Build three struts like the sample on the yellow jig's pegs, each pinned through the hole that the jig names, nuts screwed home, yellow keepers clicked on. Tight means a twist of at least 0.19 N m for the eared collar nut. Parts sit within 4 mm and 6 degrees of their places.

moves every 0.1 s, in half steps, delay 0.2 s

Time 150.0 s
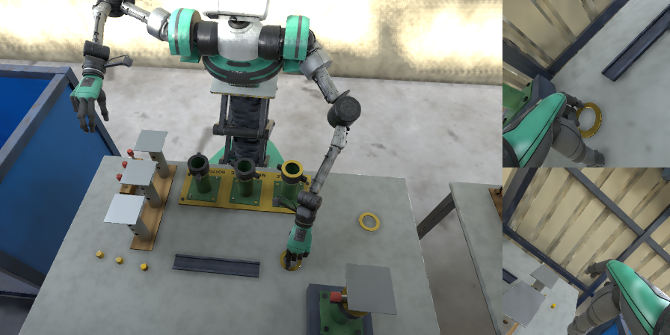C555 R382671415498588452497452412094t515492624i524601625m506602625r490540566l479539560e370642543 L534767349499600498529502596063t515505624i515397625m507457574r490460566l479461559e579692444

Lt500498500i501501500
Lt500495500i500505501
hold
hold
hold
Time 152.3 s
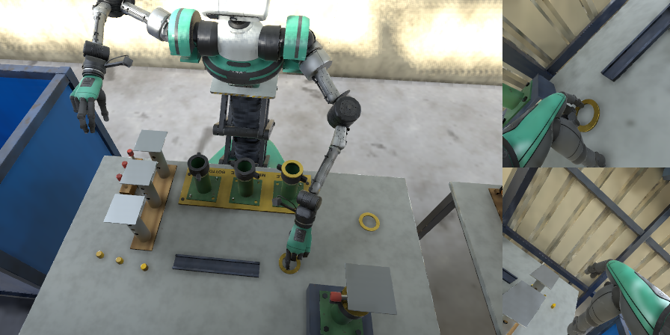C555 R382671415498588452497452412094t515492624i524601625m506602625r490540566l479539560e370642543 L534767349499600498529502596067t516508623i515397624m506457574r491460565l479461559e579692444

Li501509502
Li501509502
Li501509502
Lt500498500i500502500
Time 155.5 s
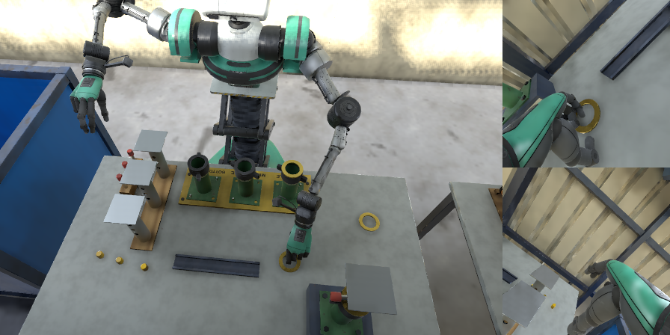C555 R382672415498588452497452412094t515492624i524601625m506602625r490540566l479539560e370642543 L534768349499600499529501596021t516480606i517431608m506457575r490460566l479461560e579692444

Lt501496500i501505500
Lt500496500i500505500
Lt500496500i500505500
Lt500496500i500505500
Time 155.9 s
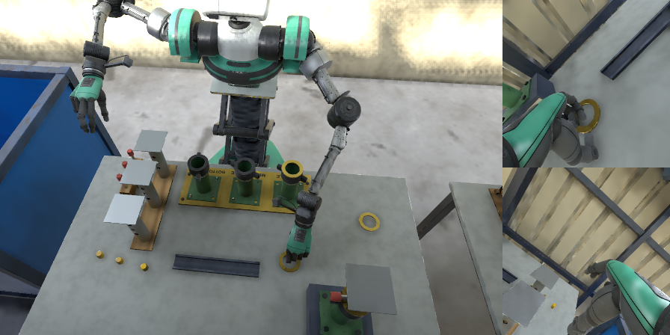C555 R382672415498588452497452412094t515492624i524601625m506602625r490540566l479539560e370642543 L534768349499600499529501596014t517476606i518437608m506457575r490460566l479461560e579692444

Lt501496500i501505500
Lt501496500i501505500
Lt500496500i500505500
Lt500496500i501505500
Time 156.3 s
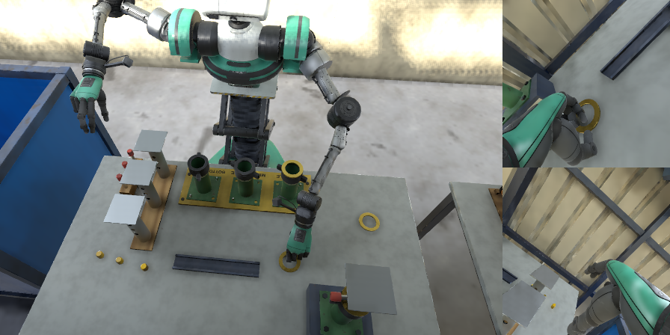C555 R382672415498588452497452412094t515492624i524601625m506602625r490540566l479539560e370642543 L534768349499600499529501596006t518470606i519443608m507457575r490460566l479461560e579692444

Lt500496500
Lt500496500i500503500
Lt500496500
L500498500t500496500
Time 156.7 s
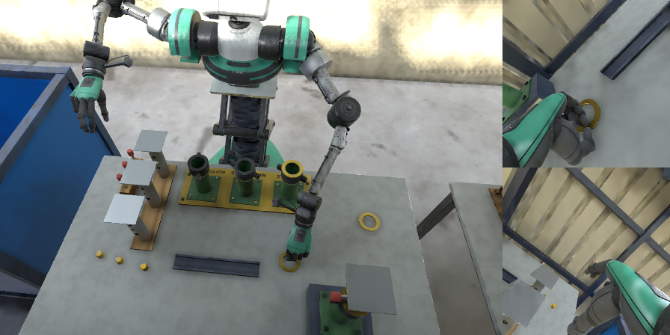C555 R382672415498588452497452412094t515492624i524601625m506602625r490540566l479539560e370642543 L534768349499600499529501596000t518466606i520448608m507457575r490460566l479461560e579692444

L500494500t500496500
L500490500t500495500
L500486500t500495499
L500484500t500497498i501504498m500500498r500500499l500500499
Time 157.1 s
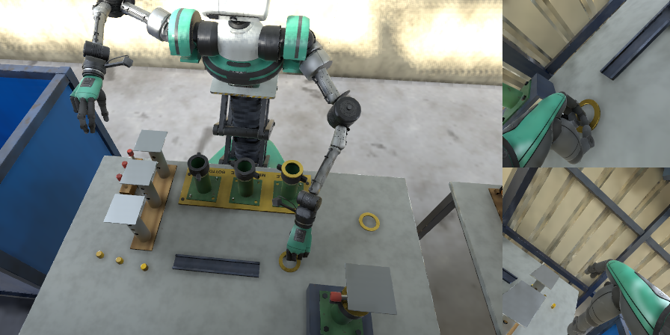C555 R382672415498588452497452412094t515492624i524601625m506602625r490540566l479539560e370642543 L534767349499600499529501596000t518462607i519449608m507457575r490460566l479461560e580692444

L502482500i501503498m500500497r500500497l500500498
L502480502m500500497l501500497
L500476502m500500497r500500497
L500472500m500500497r500499498l501499498
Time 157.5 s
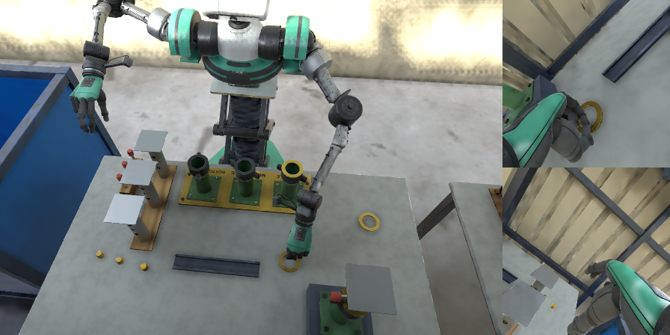C555 R382672415498588452497452412094t515492624i524601625m506602625r490540566l479539560e370642543 L534764349499600499529501596000t517460606i520449608m507457572r490460564l478461558e581690444

L500470500r500499498l500499498
L500474500m500500498
L500484500
Lt500499499r499500499
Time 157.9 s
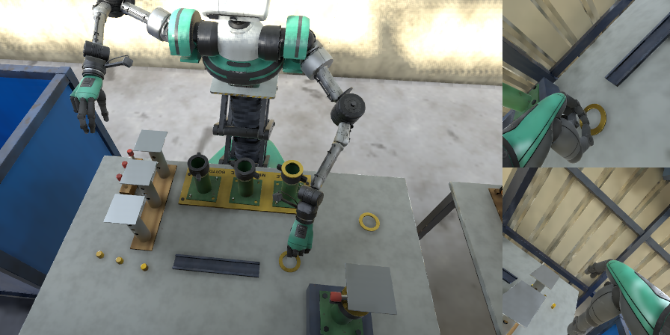C555 R382672415498588452497452412094t515492624i524601625m506602625r490540566l479539560e370642543 L534759349499600499529501596000t517460606i520449608m507457569r490459562l479460555e583689445

L500498500
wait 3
Lt501504505i499496505m500500501r500500501l500500501
Lt500521516i496476516m500500503r500500502l500500502
Lt495535517i495457517m500500505r500500505l500500503
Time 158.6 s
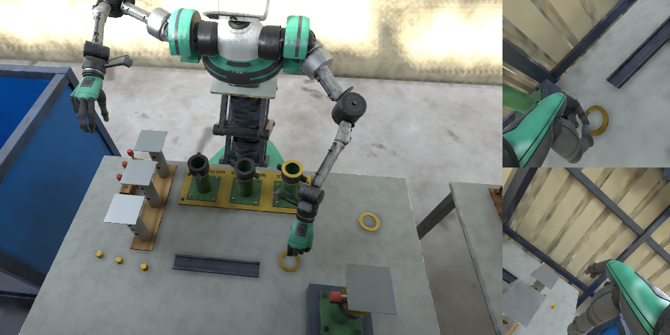C555 R382672415498588452497452412094t515492624i524601625m506602625r490540566l479539560e370642543 L534757349499600499529501596000t517461606i520449608m507457568r490459561l479460555e583688445

Lt500535513i497459511m500500505l500500502
Lt500525504r500500502l500500502
Lt500513500r500500501
hold
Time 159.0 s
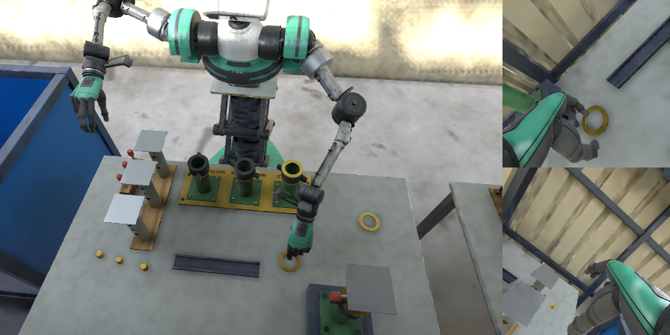C555 R382672415498588452497452412094t515492624i524601625m506602625r490540566l479539560e370642543 L534758349499600499529501596050t516496625i515406626m507457574r490460565l478460558e583688445

Ll501501501
hold
hold
L500488500e504488497
L500478500
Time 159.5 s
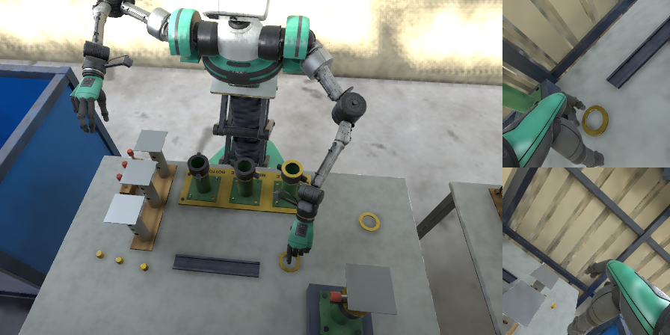C555 R382672415498588452497452412094t515492624i524601625m506602625r490540566l479539560e370642543 L534758349499600499529501596060t515504624i515402626m507457574r490460566l479461559e583688445

L500484500
L500502502
hold
L500504500
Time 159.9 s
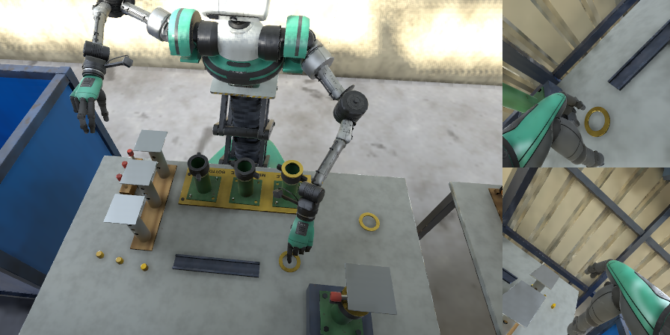C555 R382672415498588452497452412094t515492624i524601625m506602625r490540566l479539560e370642543 L534755349500600499529501596060t515504624i515402626m507457574r490460566l479461559e583687444

hold
hold
hold
L496500486500502500500
L492500471500504500500
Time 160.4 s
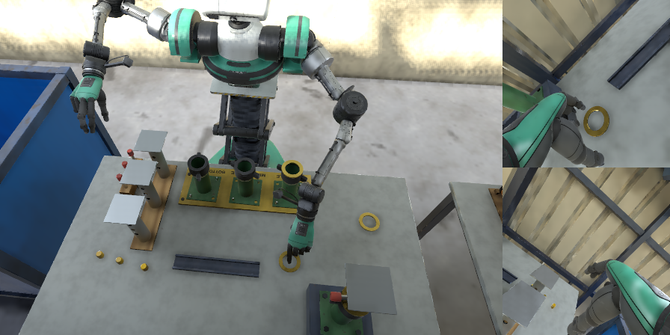C555 R382672415498588452497452412094t515492624i524601625m506602625r490540566l479539560e370642543 L534756349499600499529501596060t515504624i515402626m507457574r490460566l479461559e583687444

L488498461500504500500
L491498465
L495500477
L499500490
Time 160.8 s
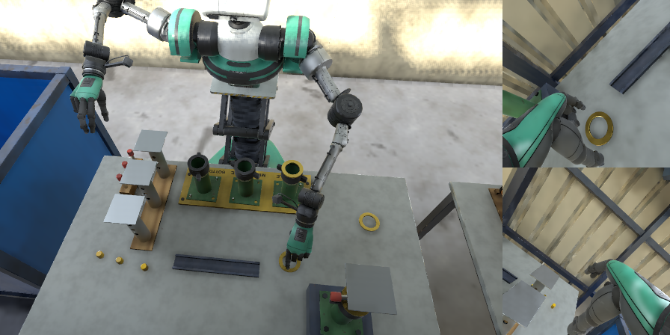C555 R382672415498588452497452412094t515492624i524601625m506602625r490540566l479539560e370642543 L532756343499600499531501595060t515504624i515402626m507457574r490460566l479461559e576687440

hold
hold
hold
hold
L498518500
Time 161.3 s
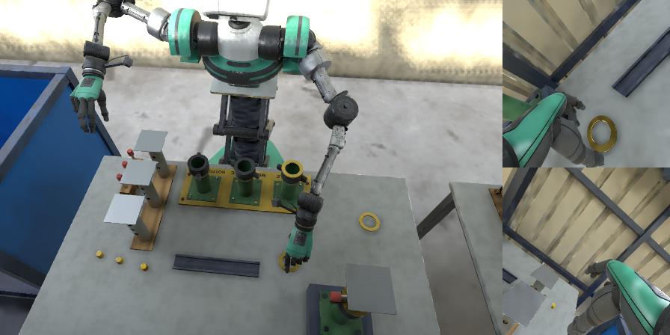C555 R382672415498588452497452412094t515492624i524601625m506602625r490540566l479539560e370642543 L532756342499600499531501595060t515504624i515402626m507457574r490460566l479461559e575688440

L498538500
L498550502
L500544500
L500538500
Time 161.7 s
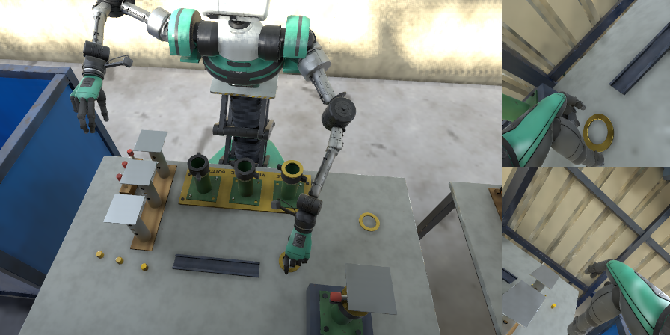C555 R382672415498588452497452412094t515492624i524601625m506602625r490540566l479539560e370642543 L532762342499600499531501595060t515504624i515402626m507457574r490460566l479461559e572690440

L500530500
L500518502
Lt501500501
hold
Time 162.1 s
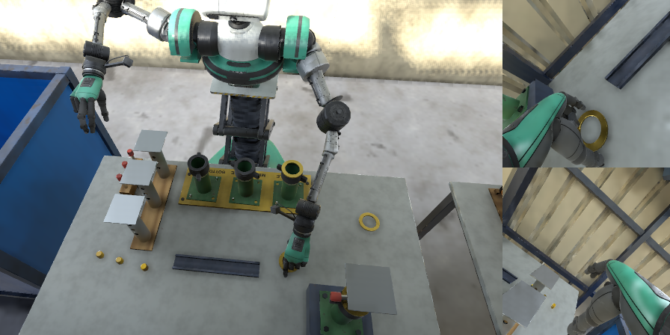C555 R382671415498588452497452412094t515492624i524601625m506602625r490540566l479539560e370642543 L531767342499600499531501595061t514505624i515402626m507457574r490460566l479461559e569693439

hold
hold
hold
L500508502t501499500i500501500
Lt501497500i500504500
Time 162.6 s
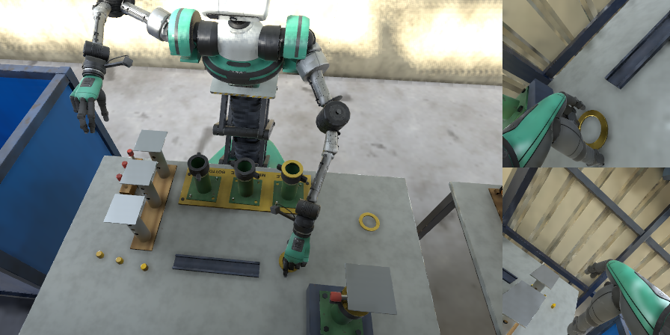C555 R382672415498588452497452412094t515492624i524601625m506602625r490540566l479539560e370642543 L531767342500600499531501595060t514504625i515403626m507457574r490460566l479461559e569693439

hold
Lt501496500
Lt501493501i500506501
Lt501476502i501522501m500500497r500500498l500500498
Lt502460498i502538497r500500497
Lt503457496i503539494m500500497l501500497
Lt503467497i502527496m500500497r500500497l501499497
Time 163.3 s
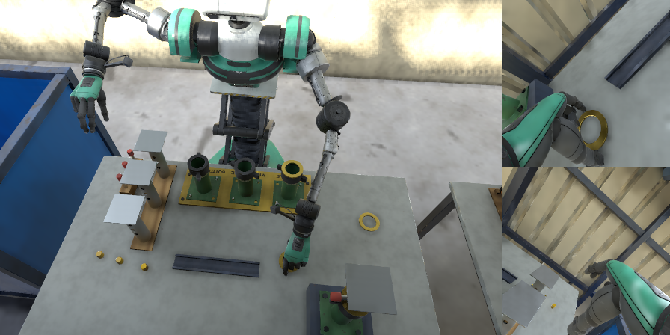C555 R382671415498588452497452412094t515492624i524601625m506602625r490540566l479539560e370642543 L531767342499600499531501595049t514499625i515414627m507457573r490460565l479461558e569693439

Lt502480498i501515498m500500497r500500497
Lt500526500i498469502m500500502r500500502l500500502
Lt500537500i498466502m500500505r500500502l500502503
Lt500542498
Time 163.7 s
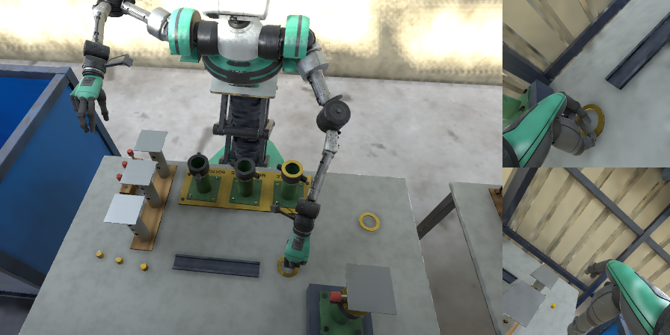C555 R382671416498588452497452412094t515492624i524601625m506602625r490540566l479539560e370642543 L531767342499600499531501595007t515470623i517439624m507457569r490460561l479460555e570693439

Lr500500502l500500502
Lt502512498r500500502
Lt502500501i500492500
Lt501494502i500490499
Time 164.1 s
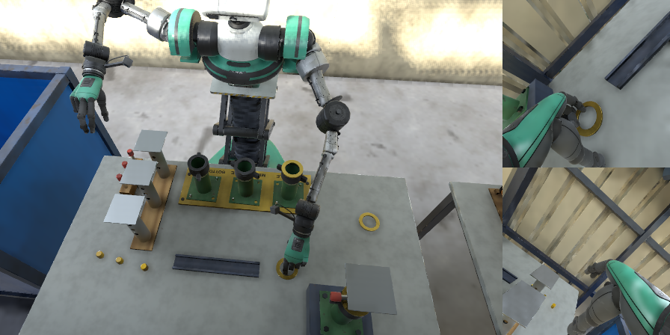C555 R382672415498588452497452412094t515492624i524601625m506602625r490540566l479539560e370642543 L531767342499600498531502595064t515511622i515409625m507457574r490460565l479462559e570693440

Lt498493502i500490499
Lt498492502i500494499
Lt498491502
L502504500t498490502i500499500
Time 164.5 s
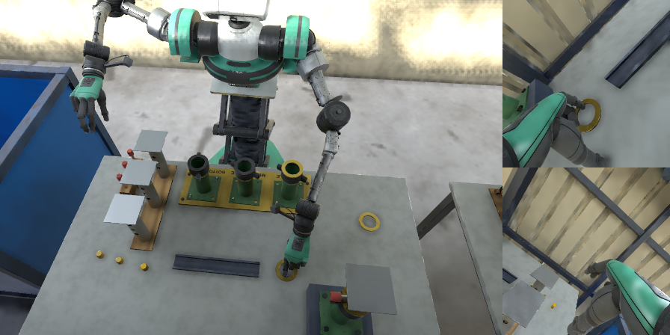C555 R382671415498588452497452412094t515492624i524601625m506602625r490540566l479539560e370642543 L531768342499600499531501595068t516511623i515399625m507457574r490460566l478461559e570693440

Lt498490502i500501500
Lt498490502i500502501
Lt498490502i500503501
Lt498490502i500503501
Lt499492501i500505501
